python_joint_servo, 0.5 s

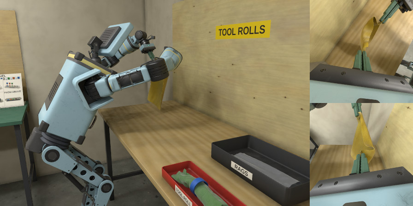R joints 142 39 -95 91 142 -43 -61, 580 -37 327, 17 88 -45, 95 -3 30, 2. L joints 138 34 -66 76 107 -93 -21, 587 143 380, 24 -50 -83, -94 -32 -8, 2. Torso joints 346. Base. Camera -194 -1521 501, 41 88 -24, 90 -43 -2
right.servo_j([2.472, 0.686, -1.656, 1.583, 2.477, -0.759, -1.057])
right.gripper.move(0.002)
left.servo_j([2.413, 0.587, -1.159, 1.335, 1.863, -1.615, -0.371])
left.gripper.move(0.002)
torso.move(0.346)
base.move(0.000, 0.000, 0.000)

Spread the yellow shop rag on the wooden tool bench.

right.servo_j([2.535, 0.727, -1.647, 1.509, 2.429, -0.921, -0.843])
right.gripper.move(0.000)
left.servo_j([2.343, 0.585, -1.120, 1.331, 1.834, -1.561, -0.698])
left.gripper.move(0.001)
